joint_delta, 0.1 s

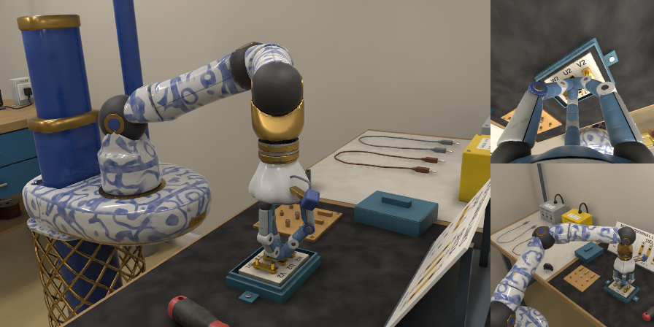R joints -25 69 -85 83 69 88 96, 567 -155 49, 0 -1 -100, -89 -46 0, 0, tips 0 -6 144, 7 4 145, -6 4 145. Torso joints 424. Base. Camera 900 -715 402, -55 78 -31, 83 56 -5

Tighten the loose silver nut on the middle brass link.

R497527476502528519773500t500505497i491495495m508494495 B500500500
